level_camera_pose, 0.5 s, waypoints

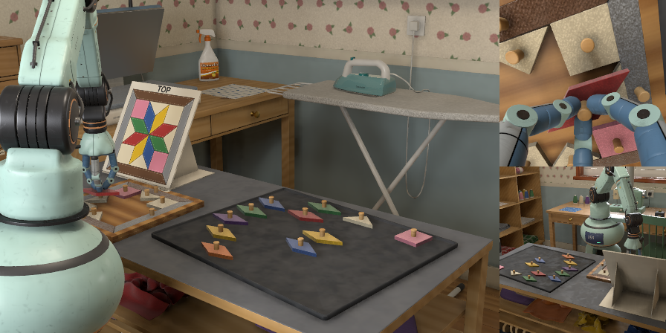R -407 566 1668, 0 100 1, -3 -1 100, 8, tips 0 -11 146, 12 6 146, -10 6 146. Base. Camera 1413, -1 30 95, 100 2 0
R398642667500600501497499600008t500500500i500500500m500500500 B500500500

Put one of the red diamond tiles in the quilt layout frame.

R399644666499600501497499600000t500504498i493495497m505496497
